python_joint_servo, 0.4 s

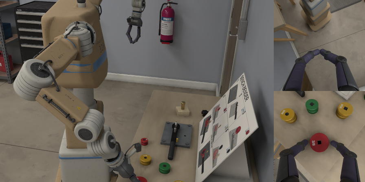R joints 95 113 -130 99 -29 13 142, 237 -564 878, 49 21 -85, 41 -91 0, 64, tips 0 -40 146, 0 40 146. L joints -19 122 7 107 -68 39 83, 279 466 1068, -15 -20 -97, -82 58 1, 0, tips 0 9 145, 0 -5 146. Torso joints 569. Base. Camera 165 -1342 1599, 7 90 -43, 100 -7 1
right.servo_j([1.653, 1.979, -2.262, 1.735, -0.512, 0.233, 2.473])
right.gripper.move(0.064)
right.move_thumb(0.000, -0.040, 0.146)
right.move_index(0.000, 0.040, 0.146)
left.servo_j([-0.326, 2.137, 0.115, 1.862, -1.181, 0.675, 1.455])
left.gripper.move(0.000)
left.move_thumb(0.000, 0.009, 0.145)
left.move_index(0.000, -0.005, 0.146)
torso.move(0.569)
base.move(0.000, 0.000, 0.000)

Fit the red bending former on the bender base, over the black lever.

right.servo_j([1.653, 1.980, -2.260, 1.737, -0.513, 0.232, 2.474])
right.gripper.move(0.048)
right.move_thumb(0.000, -0.031, 0.146)
right.move_index(0.000, 0.032, 0.146)
left.move_thumb(0.000, 0.006, 0.144)
left.move_index(0.000, -0.002, 0.144)
